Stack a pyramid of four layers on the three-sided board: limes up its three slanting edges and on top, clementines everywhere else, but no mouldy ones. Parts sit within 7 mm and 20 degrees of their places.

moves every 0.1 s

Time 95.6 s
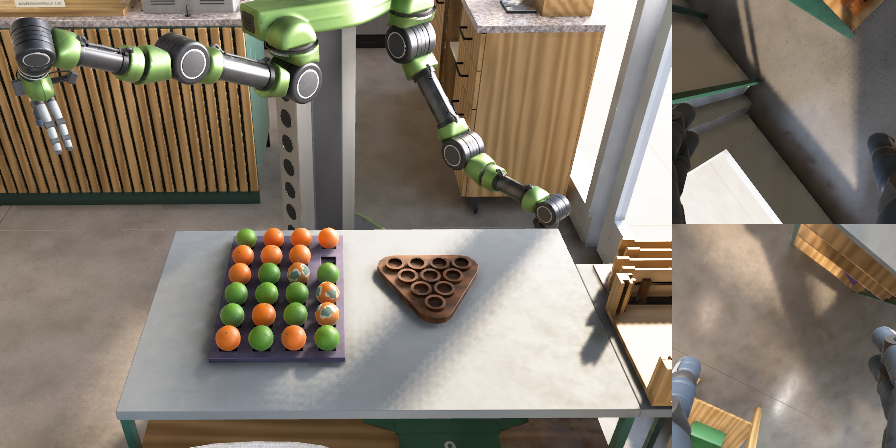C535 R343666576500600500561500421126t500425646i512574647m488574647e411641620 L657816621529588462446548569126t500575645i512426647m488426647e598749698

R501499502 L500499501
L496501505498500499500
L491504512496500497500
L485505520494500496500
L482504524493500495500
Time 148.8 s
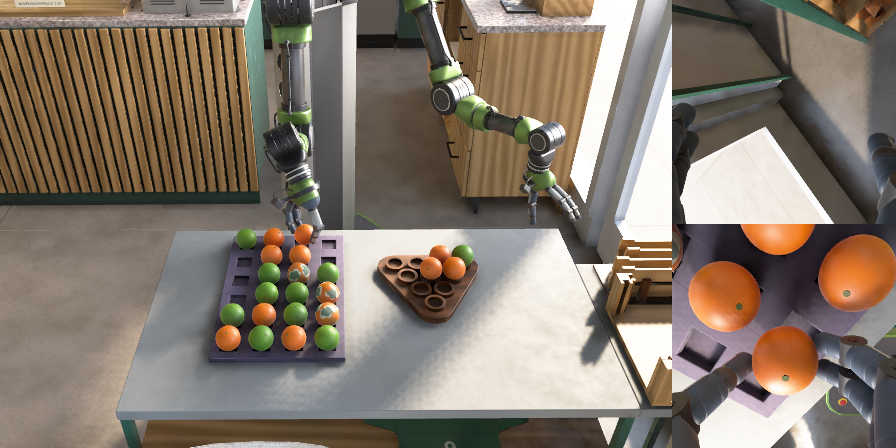C535 R481735576499600499433501574045t500469645i512531647m488531647e471720666 L651764629535582455450557565126t500575645i512426647m488426647e588708711

R550476472497481501500
R557480468497479501500
R561483466496479501500
R563485466496479501500
R564487465496479501500
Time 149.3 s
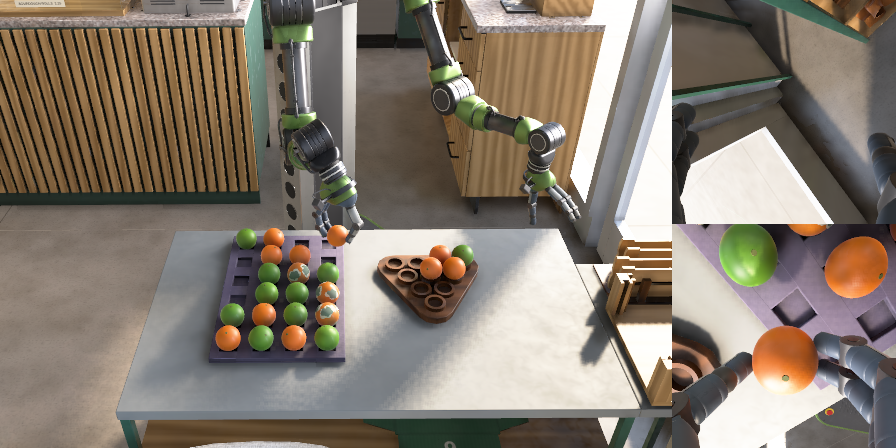C535 R500728565498600495417502556045t500469645i512531647m488531647e476716649 L651764629535582455450557565126t500575645i512426647m488426647e588708711

R564488465496479501500
R564489465497479501500
R564490465497479500500
R564490465496479500500
R564492465496479500500
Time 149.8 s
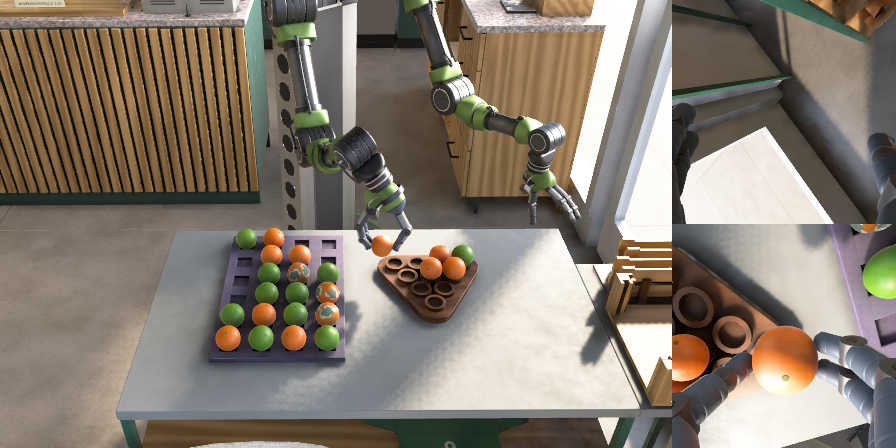C535 R528724548499599490404502527045t500469645i512531647m488531647e487707633 L651764629535582455450557565126t500575645i512426647m488426647e588708711

R564493465496479501500
R563495466496479501500
R559497468496479501500
R552500471496480500500
R543503477497482500500
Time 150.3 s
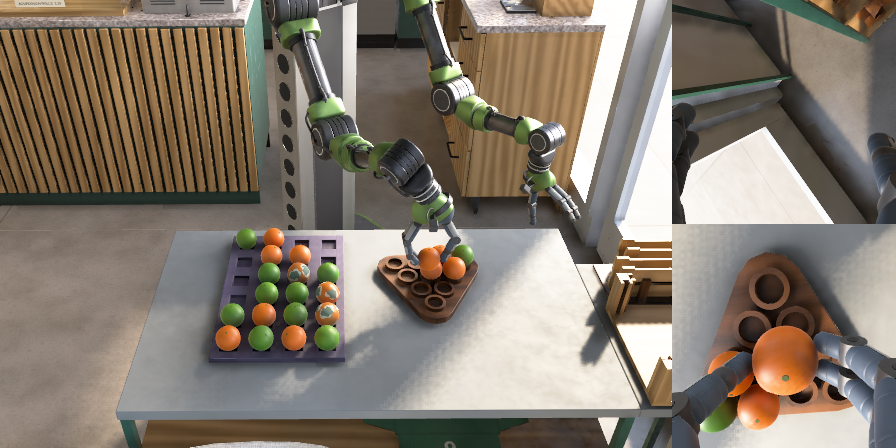C535 R553723534500599485400500498045t500469645i512531647m488531647e500692618 L652764629535582455450557565126t500575645i512426647m488426647e588709711

R530504484497487500500
R517503491
hold
hold
hold
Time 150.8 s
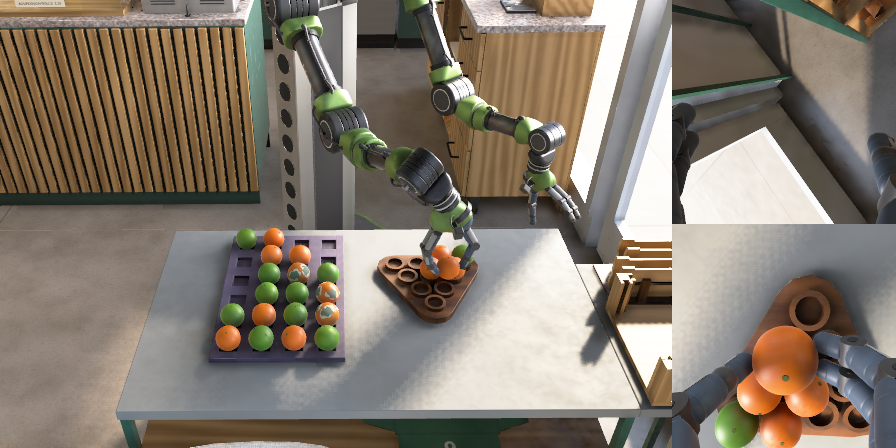C535 R560724530502599483401500487045t500469645i512531647m488531647e504685614 L651764629535582455450557565126t500575645i512426647m488426647e587709711

hold
R500512504
R500525507
R500532509500499500500
R500530509
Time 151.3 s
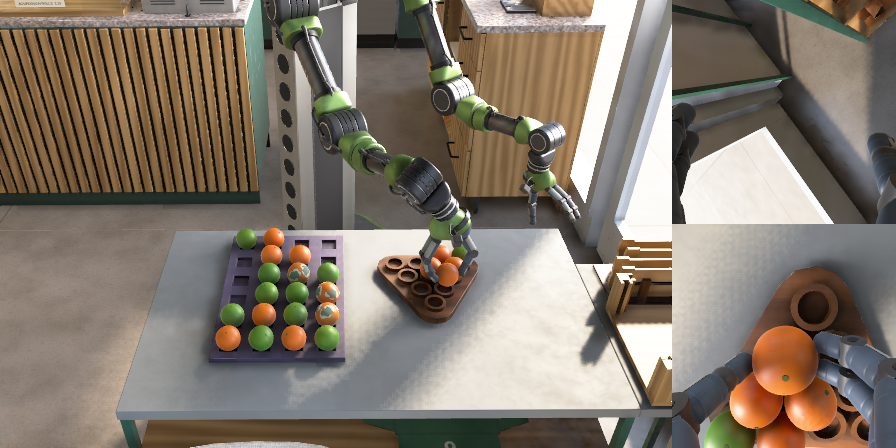C535 R561730531502599483401500487045t500469645i512531647m488531647e504687615 L652764629535582455450557565126t500575645i512426647m488426647e588709711

R499522507
R499515505
hold
hold
R500500502
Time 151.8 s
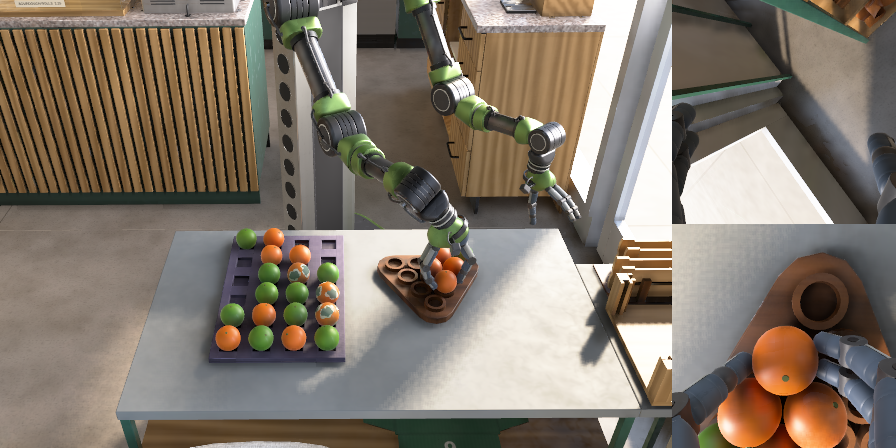C535 R561736533502599483401500486045t500469645i512531647m488531647e503689617 L652764629535582455450557565126t500575645i512426647m488426647e588709711

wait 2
Rt500503499i500497499m500497499
R499497501t500499500i500499500m500499500
R499492502t500498500i500502500m500502500
R499486502500501500500t500497500i500503500m500503500
R496477504500505500500t500497500i500504500m500505500
R490468506499509500500t500494500i500507500m500507500
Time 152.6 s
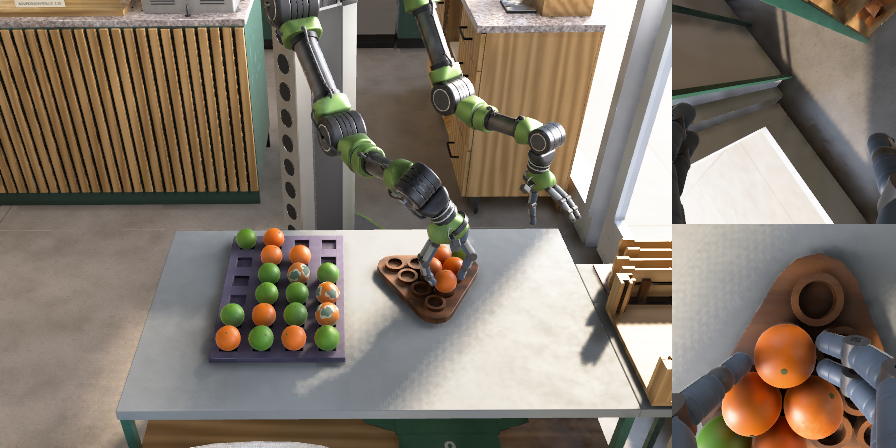C535 R560733533502599483401500487051t500466645i512533647m488533647e503689617 L652764629535582455450557565126t500575645i512426647m488426647e588709711

R476465510500512500500
R461466514500513500500
R447474517500513500500
R439481519500513500500
R435489520500513500500
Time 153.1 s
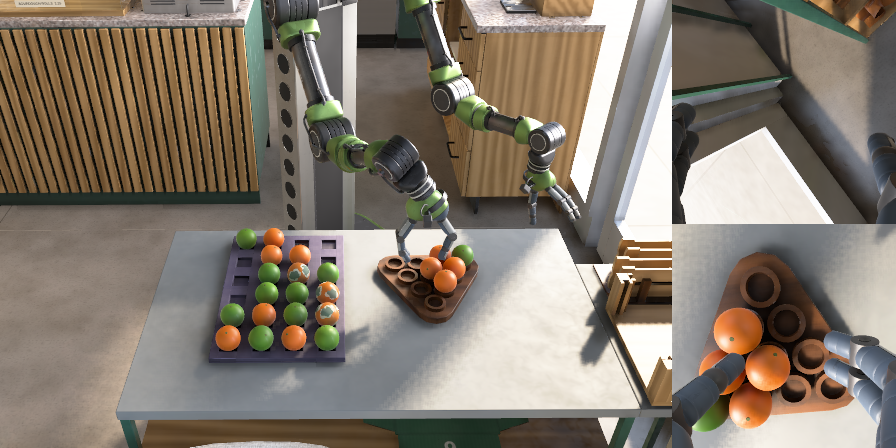C535 R548722537500598482400500502061t500461645i512539647m488539647e496698623 L652764629535582455450557565126t500575645i512426647m488426647e588709711

R433494521500513500500
R432498521500514500500
R432500520500514501500
R432501520501514501500
R432502520501513501500
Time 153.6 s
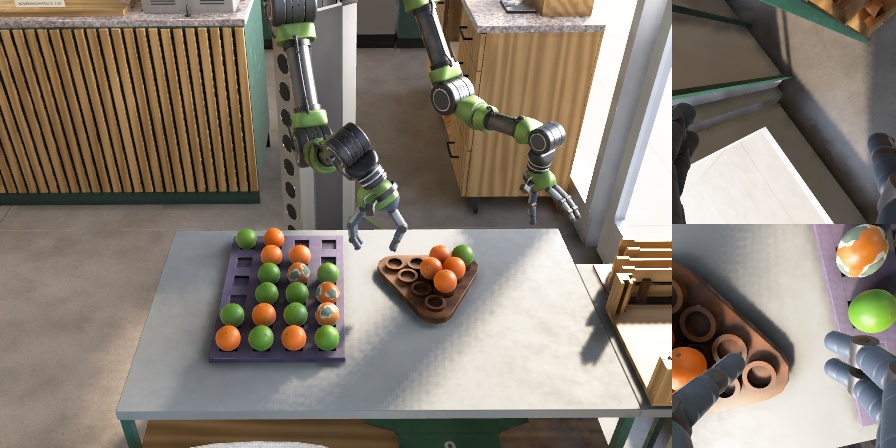C535 R519721546497598482403501523061t500461645i512539647m488539647e484708633 L651764629535582455450557565126t500575645i512426647m488426647e588708711

R432502520501513500500
R432502520500513500500
R432502520500513500500
R433503520500514501500
R433504520500514501500
